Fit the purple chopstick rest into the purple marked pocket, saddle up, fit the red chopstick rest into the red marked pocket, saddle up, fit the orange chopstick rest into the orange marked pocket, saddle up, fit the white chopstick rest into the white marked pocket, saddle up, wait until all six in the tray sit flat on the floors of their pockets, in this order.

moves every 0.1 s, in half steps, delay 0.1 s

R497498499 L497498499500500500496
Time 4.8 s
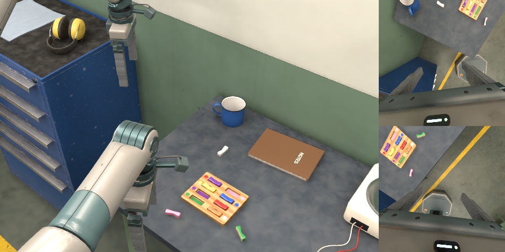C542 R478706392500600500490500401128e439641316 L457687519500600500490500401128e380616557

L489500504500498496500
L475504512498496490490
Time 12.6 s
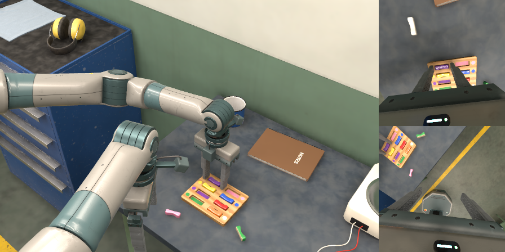C542 R478706392500600500490500401128e439641317 L522754467500600500577500436044e447694508

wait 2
L497496497499500498494
hold
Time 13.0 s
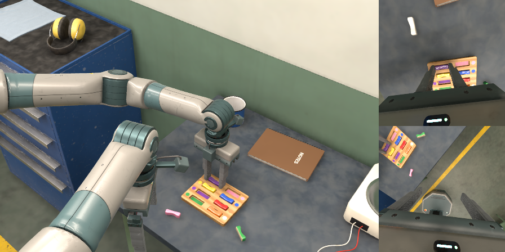C542 R478706392500600500490500401128e439641317 L522754467500600500577500436044e447694509

hold
L497498499
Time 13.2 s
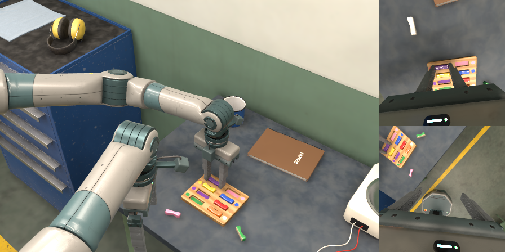C542 R478706392500600500490500401128e439641317 L521754467501600500577499436044e446694509

hold
L497494499
L497488499
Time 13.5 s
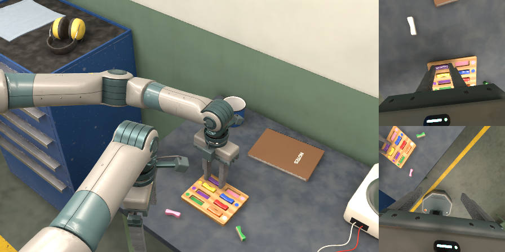C542 R478706392500600500490500401128e439641317 L521754467501600499577499436044e446694509

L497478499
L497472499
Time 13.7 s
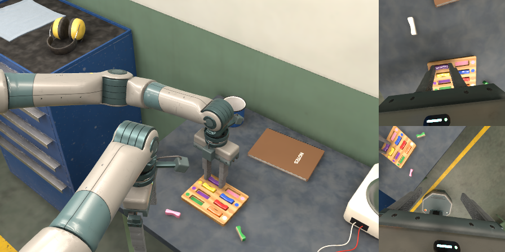C542 R478706392500600500490500401128e439641317 L521753467501600499577499436044e446693509

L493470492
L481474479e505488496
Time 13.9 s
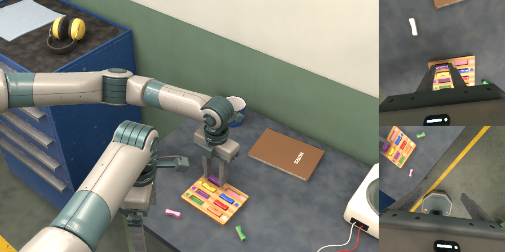C542 R478706392500600500490500401128e439641317 L521750467501600499577499436044e447692509

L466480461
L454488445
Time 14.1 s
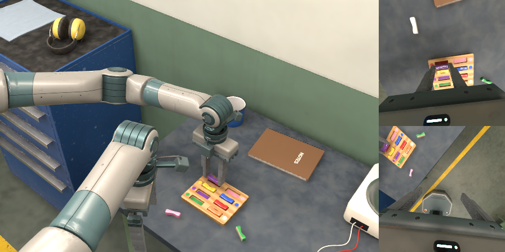C542 R478706392500600500490500401128e439641317 L520749465501600499577499436044e447692509

L450500442501500502500
L458510450
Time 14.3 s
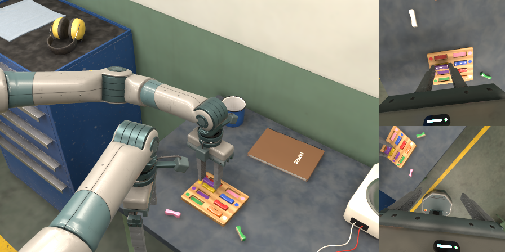C542 R478706392500600500490500401128e439641317 L516748460501600500577499436044e446692510

L473514467
L485510484
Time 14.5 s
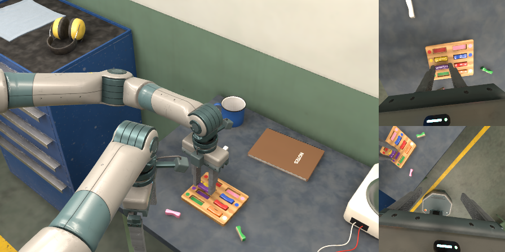C542 R478706392500600500490500401128e439641317 L512750456500600500577500436044e446694509

hold
L497498497
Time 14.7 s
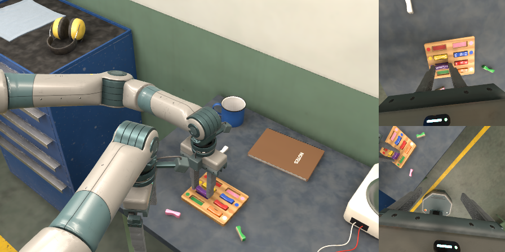C542 R478706392500600500490500401128e439641317 L512751455500600500577500436044e446695509

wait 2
L497502499
L500508500
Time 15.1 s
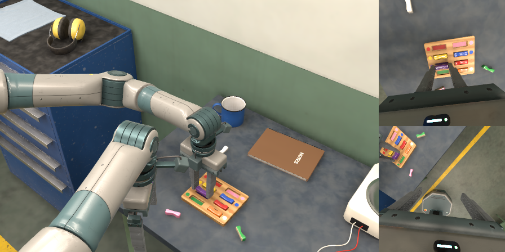C542 R478706392500600500490500401128e439641317 L512751455500600500577500436044e446695509

L500512500
L497512499
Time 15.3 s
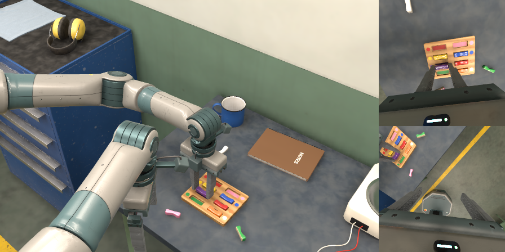C542 R478706392500600500490500401128e439641317 L512752455500600500577500436044e446695509

L497510499
L497508499
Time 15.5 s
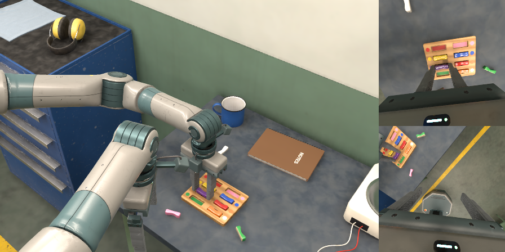C542 R478706392500600500490500401128e439641317 L512753455500600500577500436044e446696509

L497504499
hold
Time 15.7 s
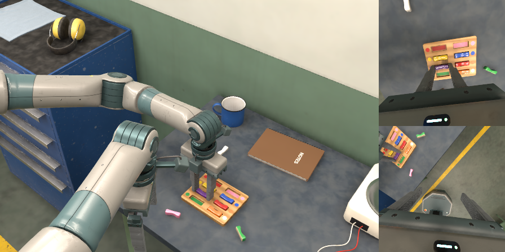C542 R478706392500600500490500401128e439641317 L512754455500600500577500436044e446696509

hold
hold
L497498499500500500511
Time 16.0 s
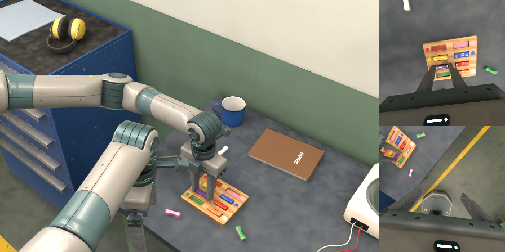C542 R478706392500600500490500401128e439641317 L512754455500600500577500436044e446697509

hold
hold
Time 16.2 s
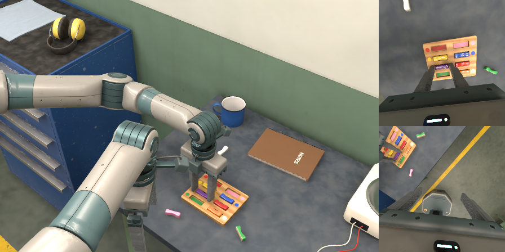C542 R478706392500600500490500401128e439641317 L512754455500600500577500436055e446697509

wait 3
L497484499
L501474497
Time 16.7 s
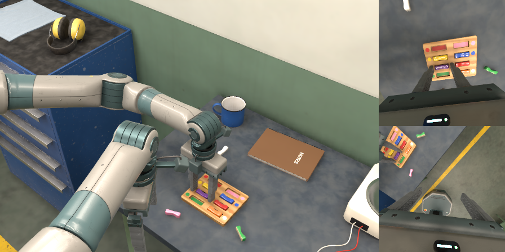C542 R478706392500600500490500401128e439641317 L512754455500600500577500436055e446697509

L512468487
L527474475
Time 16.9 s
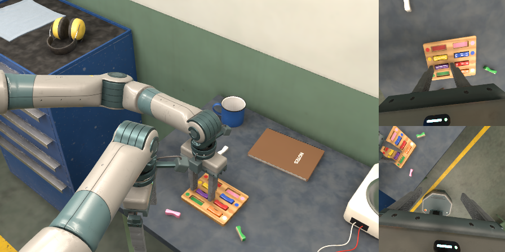C542 R478706392500600500490500401128e439641317 L512752455500600500577500436055e446695508

L547480459
L562488449
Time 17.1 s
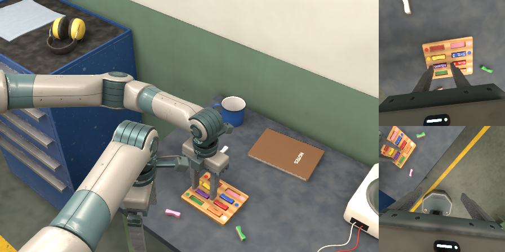C542 R478706392500600500490500401128e439641317 L514750453500600499577500436055e447694506

L556500451
L543508462501500497500
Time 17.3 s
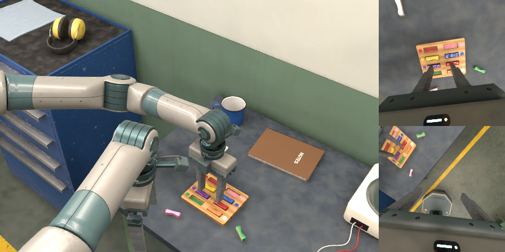C542 R478706392500600500490500401128e439641317 L521749448499600499577500436055e452692495

L523510481
hold
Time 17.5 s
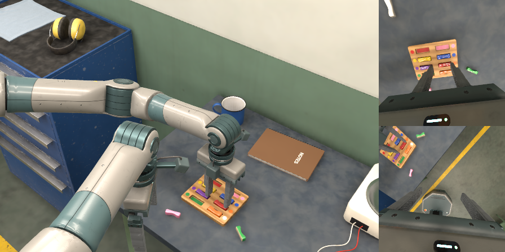C542 R478706392500600500490500401128e439641317 L524750445499600500577501436055e453691491

hold
hold
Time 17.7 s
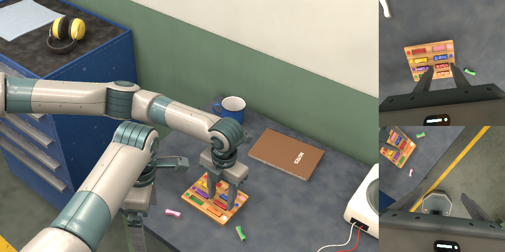C542 R478706392500600500490500401128e439641317 L525751445500600500577500436055e453691491

hold
L497506499
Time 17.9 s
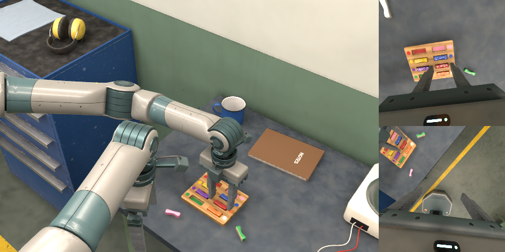C542 R478706392500600500490500401128e439641317 L525751445500600500577500436055e453691491

L497514499
L497518499
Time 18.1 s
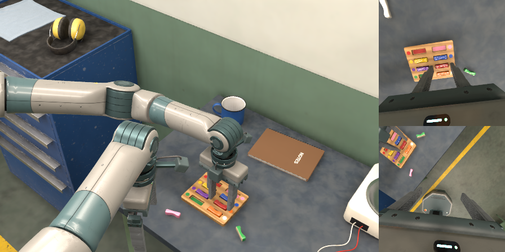C542 R478706392500600500490500401128e439641317 L525751445500600500577500436055e453692491

L497514499
L497508499
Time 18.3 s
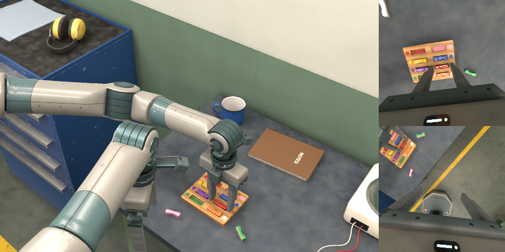C542 R478706392500600500490500401128e439641317 L525753445500600500577500436055e453693491

hold
hold
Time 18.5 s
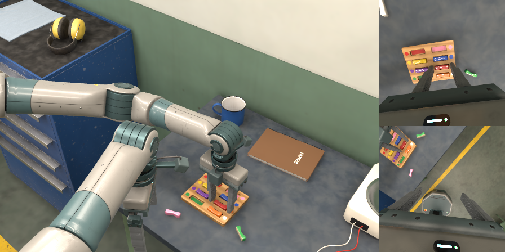C542 R478706392500600500490500401128e439641317 L525754445500600500577500436055e453693491

hold
L497498499500500500486
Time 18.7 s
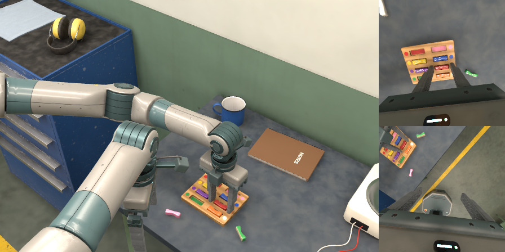C542 R478706392500600500490500401128e439641317 L525754445500600500577500436055e453693491

hold
hold
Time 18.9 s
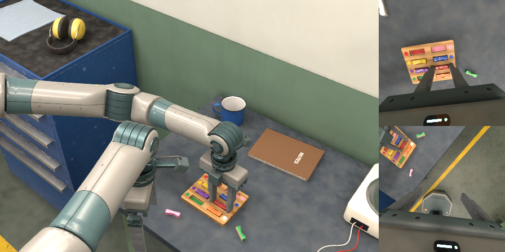C542 R478706392500600500490500401128e439641317 L525754445500600500577500436044e453693491

L497496499500500500494
hold
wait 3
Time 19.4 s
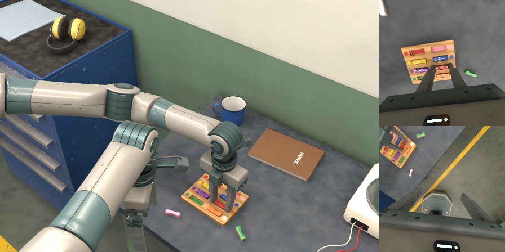C542 R478706392500600500490500401128e439641317 L525754445500600500577500436044e453693491

L497492499
L497484499e505486496
L497476499
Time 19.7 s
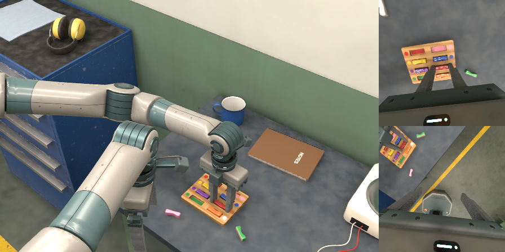C542 R478706392500600500490500401128e439641317 L525754445500600500577500436044e453693491

L497472503
L495472515
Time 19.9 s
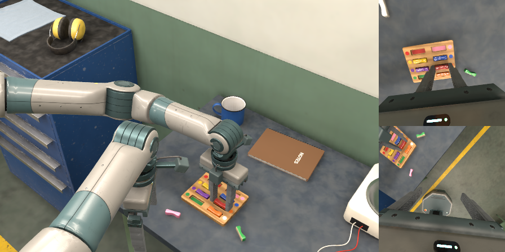C542 R478706392500600500490500401128e439641317 L525752445500600500577500436044e453692491

L491476533
L487484556
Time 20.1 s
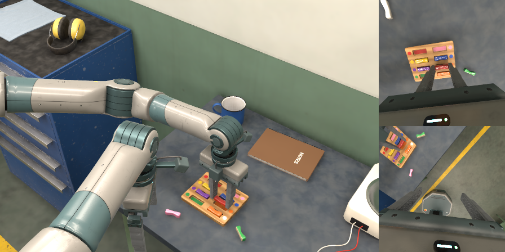C542 R478706392500600500490500401128e439641317 L525749447500600500577500436044e453690493

L484490577
L481498586
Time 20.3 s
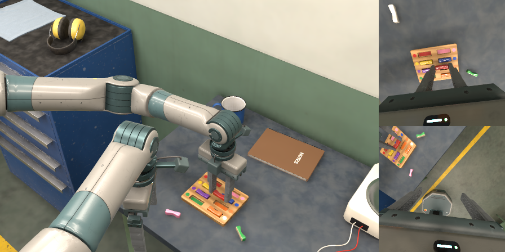C542 R478706392500600500490500401128e439641317 L524748453500600500577500436044e451690499

L483502585
L487510567
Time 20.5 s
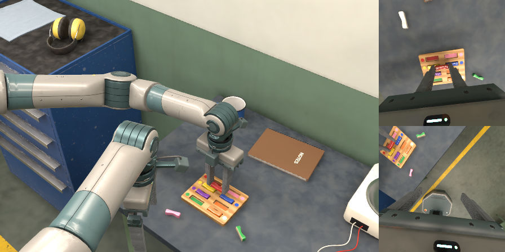C542 R478706392500600500490500401128e439641317 L522749461500600500577500436044e449691505

L490516547
L494514524
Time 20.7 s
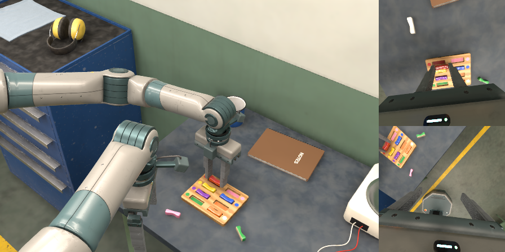C542 R478706392500600500490500401128e439641317 L522750466500600500577500436044e448692508

hold
hold
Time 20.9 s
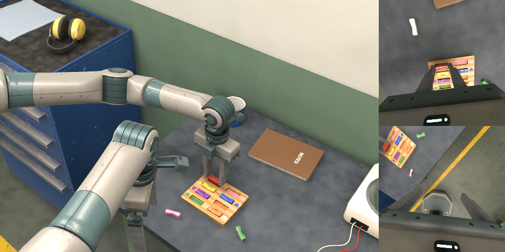C542 R478706392500600500490500401128e439641317 L522751467500600500577500436044e447692509

hold
L496500500
L496506500
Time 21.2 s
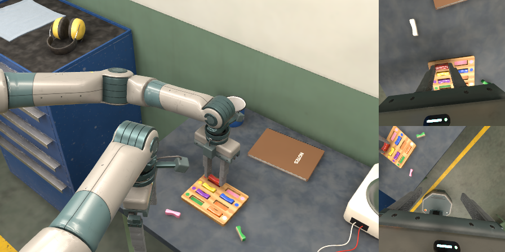C542 R478706392500600500490500401128e439641317 L522751467500600500577500436044e447692509

L497510499
L497510499
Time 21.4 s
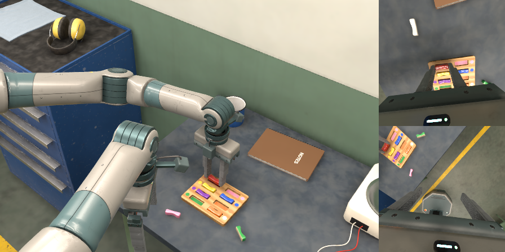C542 R478706392500600500490500401128e439641317 L521752467500600500577500436044e447692509

L497508497
L497508497
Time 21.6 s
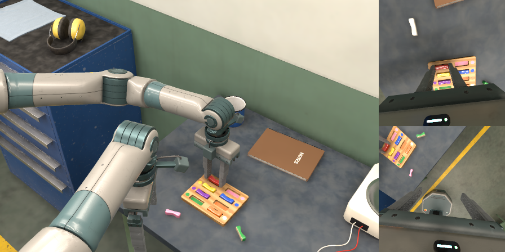C542 R478706392500600500490500401128e439641317 L522753467500600500577500436044e447693509

hold
hold
